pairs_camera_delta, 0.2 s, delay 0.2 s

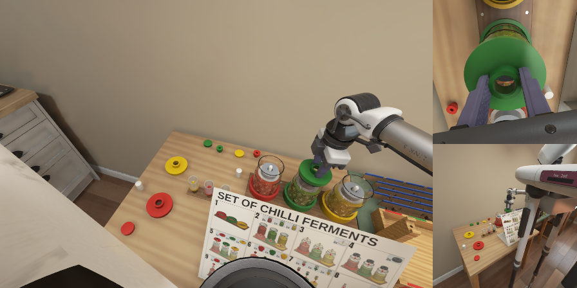R 312 76 581, 1 69 73, -12 72 -68, 34. Base. Camera 671, 0 -69 -73

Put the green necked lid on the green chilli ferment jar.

position x=-1 y=+17 z=+19 grip=-34 | base forward=+0 left=+0 turn_left=+0.0
